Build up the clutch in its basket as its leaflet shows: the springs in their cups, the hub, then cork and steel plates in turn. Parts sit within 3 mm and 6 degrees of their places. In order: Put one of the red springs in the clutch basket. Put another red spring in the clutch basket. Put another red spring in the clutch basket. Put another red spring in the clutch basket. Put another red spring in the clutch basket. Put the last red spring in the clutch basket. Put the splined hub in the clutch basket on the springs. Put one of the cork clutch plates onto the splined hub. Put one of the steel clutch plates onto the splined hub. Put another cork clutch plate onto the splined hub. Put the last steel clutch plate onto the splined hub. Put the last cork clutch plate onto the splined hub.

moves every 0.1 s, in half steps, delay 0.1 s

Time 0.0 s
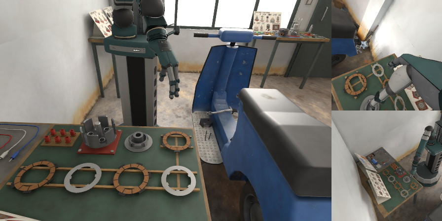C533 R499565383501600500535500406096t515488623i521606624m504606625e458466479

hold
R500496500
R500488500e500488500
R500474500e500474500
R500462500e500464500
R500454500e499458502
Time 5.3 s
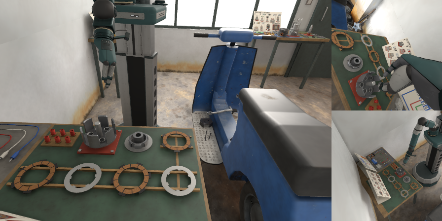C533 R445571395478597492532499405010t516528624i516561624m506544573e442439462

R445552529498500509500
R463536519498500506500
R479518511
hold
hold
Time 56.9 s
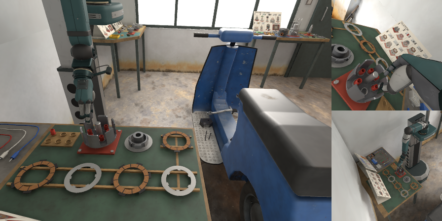C533 R426598382492598484521486403015t515526624i516567625m506545572e418463432

R418502518486484535500m500499501
R419502521488484536500
R421504525489484537500m500499501
R422504526489486537500
R427510527491486538500m500500501
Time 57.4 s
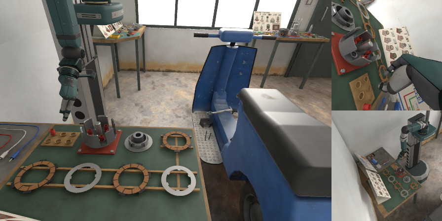C533 R404598387464588469542485410014t515526624i516567625m506544574e407467430

R441532525493490532500
R454552521496494525500
R474552511498496513500
R490542503
R497522500
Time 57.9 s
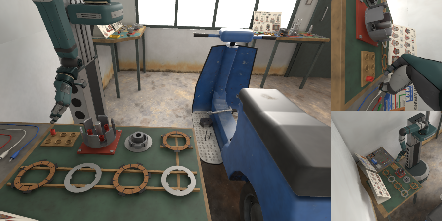C533 R392608391448576462551492414014t515526624i516568625m506544574e401481428

R499506502500500500500
hold
hold
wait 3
R494514491
R489528482500502500500
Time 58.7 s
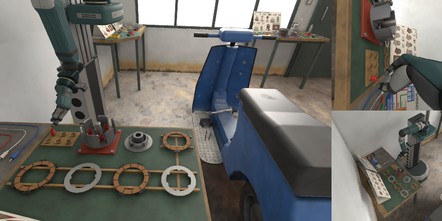C533 R391610391448576462551492414014t515526624i516568625m506544574e400483427

R491534486
R498532493t500504500i500496500
R500520500i500491500
Rt500504500
Rt500504500i500496500
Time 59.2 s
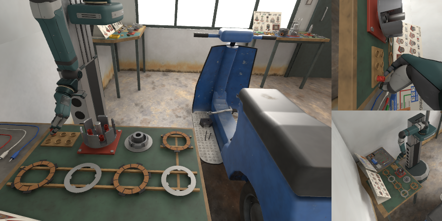C533 R390617389447576462550492414009t515529624i516562625m506544574e399489427

Ri500498500
Rt500503500
Rt500501500
Rt500505498i501493498m500500498
Rt501510497i502489496m500500497
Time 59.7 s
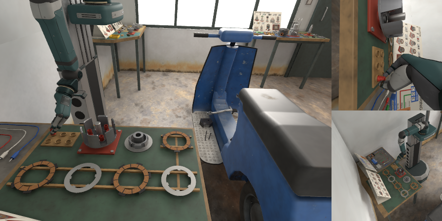C533 R390617389447576462550492414005t515532624i516560625m506544574e399489427

R500498500m500500497
R500480500t500508498i501492498m500500497
R500458500t500507498i501494498m500500497
R502432501t500506498m500500497
R507414500500498500500i501495498m500500497
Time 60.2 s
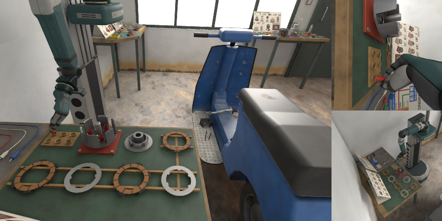C533 R390613389447576462550492414004t515532624i516558625m506544570e400484427

R534418495500492500500t501505499m500500497
R563438493500484500500i500496499m500500497
R586466492502480501500m500500497
R600490493500476500500t500505499m500500499
R608500499500476500500
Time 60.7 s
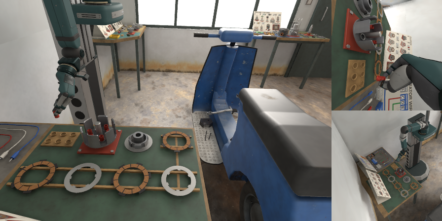C533 R405595387452576456560492421004t516532624i516559625m506544565e412466430

R609502505500474500500t500504499
R606504510500476500500
R593510513500478500500
R560522510500486500500
R526532505
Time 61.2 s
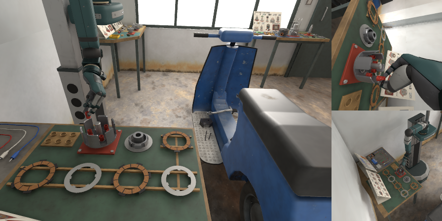C533 R432596389462576447576493436004t516532624i516559625m506544565e428469431

R509522502
hold
hold
hold
hold
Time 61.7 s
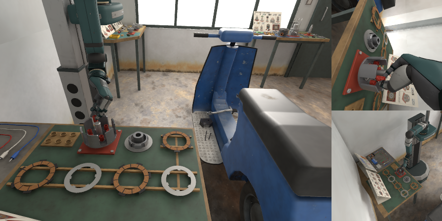C533 R434600389463576446577492437004t516532624i516559625m506544565e429472430

hold
R500500500500500500500
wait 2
R500516500
R500532500
R502536501
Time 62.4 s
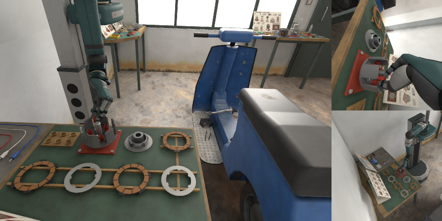C533 R434604389463576446577492437004t516532624i516559625m506544565e429475430

R500534503
R500528503
R500520500
R500512500
hold
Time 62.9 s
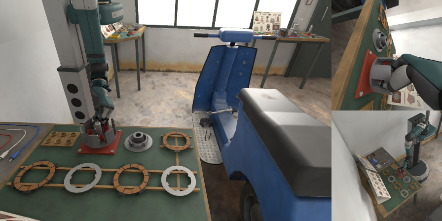C533 R434610389463576446577492437004t516532624i516559625m506544565e430482429

hold
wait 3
R502498501
hold
hold
hold
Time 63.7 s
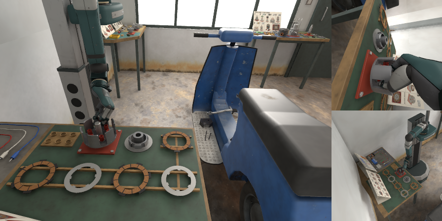C533 R434610389464576446577492437004t516532624i516559625m506544565e430482429

Rt500502499i500498499
Rt500501500i500500501
Rt500498500i500502500
Rt500496500i500503500
hold
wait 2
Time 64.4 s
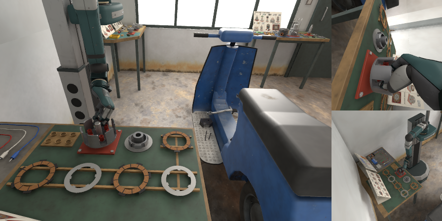C533 R434610389464576446577492437008t516531623i516562625m506544565e430482429

Rt500496501
hold
Rt500495501
hold
Rt500495501
Rt500494501
R499490502
R499472502t500493501
R499448502
R500426500t497494501
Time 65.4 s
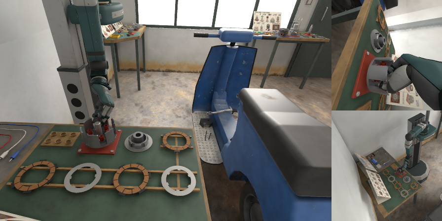C533 R434604390464576446577492437011t518528624i516562625m506544565e430476430

R498424499
R498440499t498502500i499502500m500500502
R498462499t500505500m500501504
Rm500501504
Ri500501500m500501504
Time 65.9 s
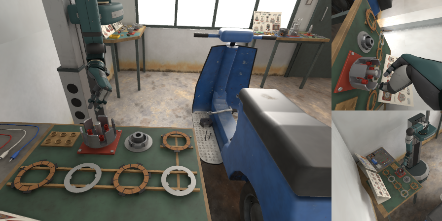C533 R434591389464576446577492437012t515527625i515564625m507545569e429462433

R500500500i500501500m500500502
Rm500500502
Rm500500502
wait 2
Rt500499500i500502501m500500502
Rt499491501i500512502m499500512
Rt499476501i502526501m498508532
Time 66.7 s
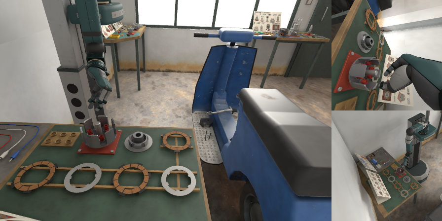C533 R434591389464576446577492437015t515526625i515569627m506544576e429462433

Rt500466499i502530499m497536548
Rt501468497i505527497m497557539
Ri505517497m500545521
Rt500491498m501526503
Rm501513499
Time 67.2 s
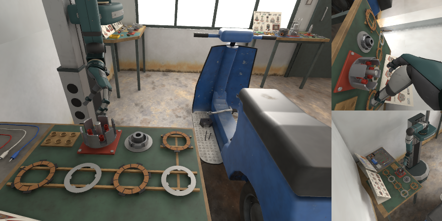C533 R434591389464576446577492437096t515488623i521605624m504598626e429462433

hold
R508500496501500498500t500511501i500488501m500489499
R524500491505498496500t500512501m500488500
R548502483509496494500t500515501i500487500m500488500
R571502476513494492500t500512500i500489500m500488500
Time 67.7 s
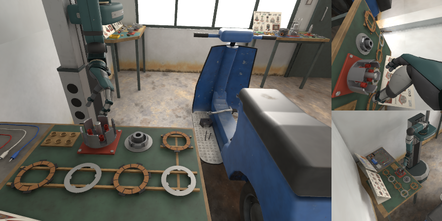C533 R438591388465578448577492437081t515498624i521594625m504593625e430462434

R589502475518492493500t500505500i500499500m500498500
R601502476519492492500t500505500i500497500m500498500
R606504480519494492500t500505500i500495500m500496500
R604510486519494495500i500495500m500495500
R587528491516494495500i500495500m500495500
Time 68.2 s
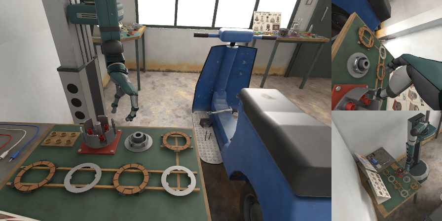C533 R465593382474589461581498442060t515510624i521584625m504584625e444461439

R558556496510496497500t500504500m500499500
R532566501504498498500t500499500i500499500
R513554502t500504500i500498500m500498500
R505532504t500499500i500499500m500499500
R502512501i500501500
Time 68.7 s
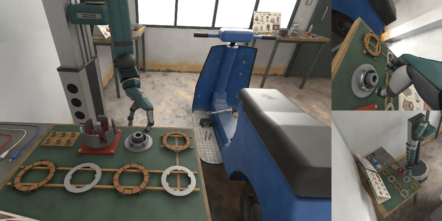C533 R474607381476591465582500443054t515513624i521581625m504582625e449474437

R502502501i500501500
hold
hold
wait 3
R500518500
R499536502
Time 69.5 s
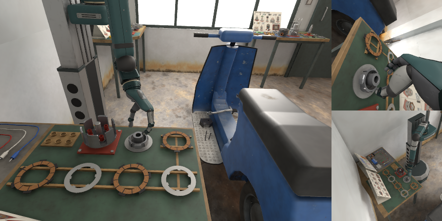C533 R474608381476591465582500443056t515511624i521582625m504582625e449475436

R499540502
R499534502t500505500i500495500m500495500
R500520500
Rt500505500i500495500m500495500
Rt500504500i500501500m500495500
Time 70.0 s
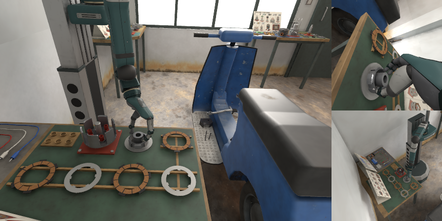C533 R474616381476591465582500443050t515514624i521581625m504578625e449482435

R499502502t500504500i500501500m500495500
Rt500504500m500495500
Rt500504500m500495500
Rt500504500m500495500
Rt500504500m500495500
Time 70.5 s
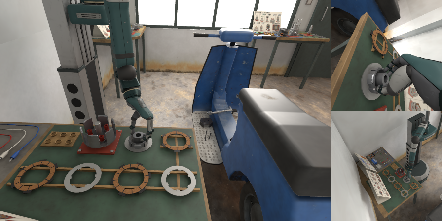C533 R474616382476591465582500443043t515519624i521582626m504571625e449482435

Rt500504500m500500499
Rt501500500m500499499
Rt501512497i500492499m500495498
Rt502524493i500483498m500489497
Rt503532489i500477496m500487496
Rt502528490i500479496m500489496
Rt503531489i500477496m501488496
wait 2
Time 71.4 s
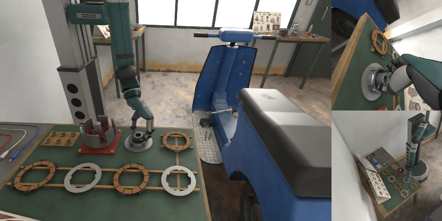C533 R474616382477591465582499443036t515523624i521580625m505568625e450482435

hold
R497482500
R497460500
R500434497t501531489i499484496m500479493
R497414500t499531489
R492406517
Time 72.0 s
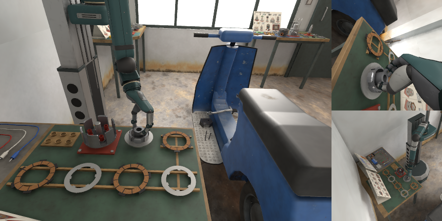C533 R474604382476591465582499443029t518526624i521571625m504569627e449470438

R483416535t499532488m501481492
R473444555
R466470567
R471484558
R480490540t498532488
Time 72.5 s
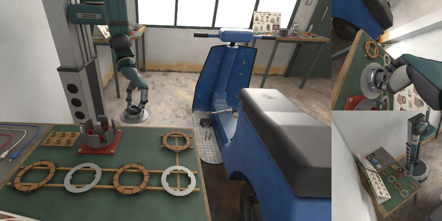C533 R467591396477591465582499443029t518526624i521571625m503569627e446455443

R489494522
hold
hold
hold
Rt497532488i500485496
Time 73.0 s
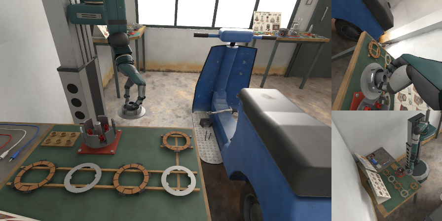C533 R466591399477591465582500443029t517526624i521571625m503569627e446454443

hold
hold
B502500498
B509500494
B519500488
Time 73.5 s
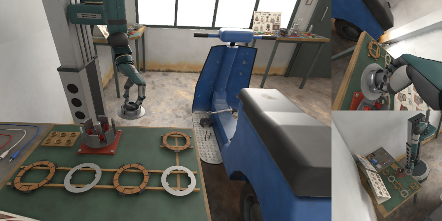C533 R466591398476591465582499443029t514526624i522570625m503569627e447454443

B529500482
B539499476
R500498500 B547499471
B553498468
R500496500 B559498464
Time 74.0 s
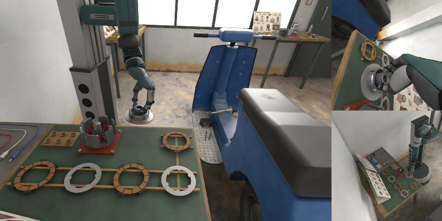C533 R477591389473591468576500435029t514526624i522570625m503569627e462455435

Rt501532488i499487497m501480492 B563498462
B566498460
B567497458
B566497459
B564498462
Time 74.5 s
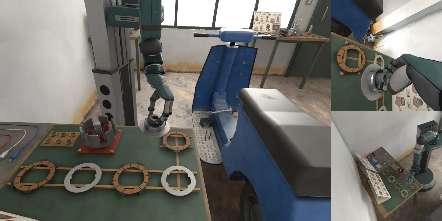C533 R493591372468591473565500424029t514526624i522570625m503569627e485455420

B561498464
B556498466
B549498470
Rt502532488i498486496m502480491 B541499475
R498494503500500500500 B533499481
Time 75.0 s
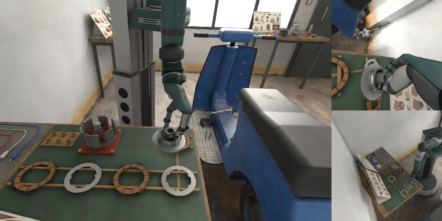C533 R503591357465591477555500416029t514526624i522570625m503569627e502455406

B523499487
R499494502 B513500493
hold
hold
R482494504500504500500 B500500500
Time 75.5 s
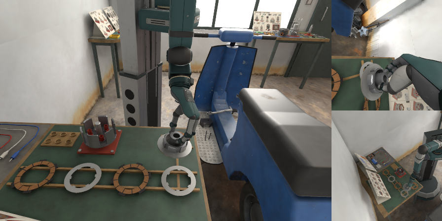C533 R506591354465591478553500415029t514526624i521570625m503569627e506454403

R462494504500510500500
R437496507500516500500
R415494513501522498500
R401492521500526497500
R399494524498526499500
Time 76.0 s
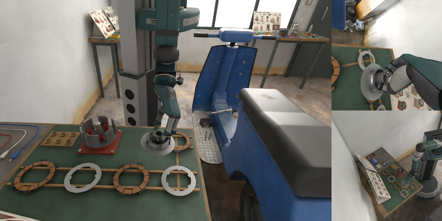C533 R488590357463592484538499408029t515526624i521570625m503569627e494454403

R400494529500526500500
R399494534500526500500
R400494539500526500500
R401494545501526498500
R403492549501528498500
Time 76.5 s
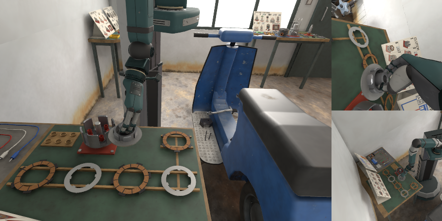C533 R464590365462592493517499401029t515526624i521570625m503569627e481453406

R406492551500528500500
R413494555500526500500
R422494554500524500500
R442494544500518500500
R461494531500512500500
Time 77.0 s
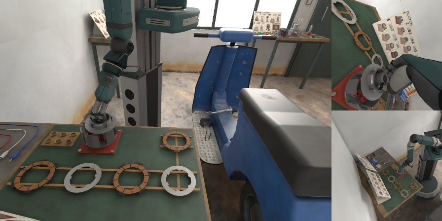C533 R440590380463593502492499400029t515526624i521570625m503569627e463452414

R480494517
hold
hold
hold
Rm502479490
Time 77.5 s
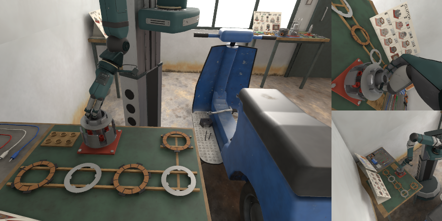C533 R438590382463593504489499401029t515526624i521570625m503569627e462452416

hold
R500496500500500500500
hold
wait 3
R499494502
hold
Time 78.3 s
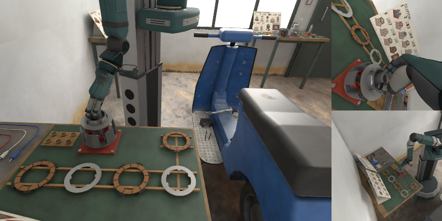C533 R438590382463593504489499401029t515525624i521570625m505569627e461452416

hold
hold
R499498502498504499500
R499500502497506498500
R500500500495506496500
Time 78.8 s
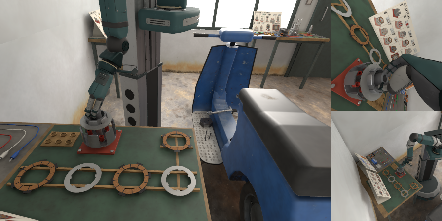C533 R437590382464593503487498401029t515525624i521570625m505569627e461452416

R500498500495506496500
R500500500495506496500
R500502500496506495500
R500504500
R499508502498502499500
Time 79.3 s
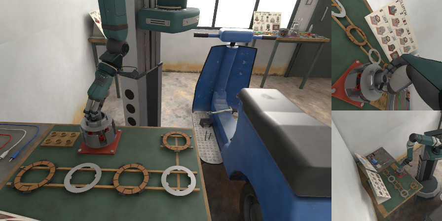C533 R437592381467595502481496402029t515525624i521570625m505569627e460454415

R499512502
R500512500
R502516501
R500520503t502533488i499487497
R499520502
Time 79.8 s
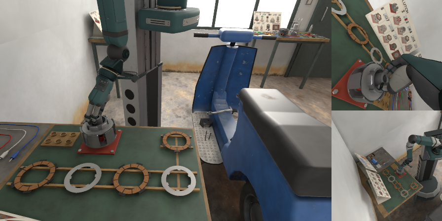C533 R437597381468595502481495402029t515525624i522570625m506569627e459459413

R499518502
R500510503
hold
hold
hold
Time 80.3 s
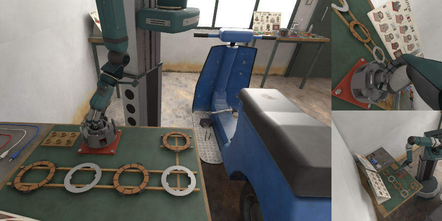C533 R437600381467595502481495402029t516525624i522570625m506569626e458463412

R499500502t500517496i499493499m499489496
Rt500499500i500499500m500499500
Rt500498500i500502500m500502500
Rt500496500i500504500m501504500
Rt499490499i500511500m501511499
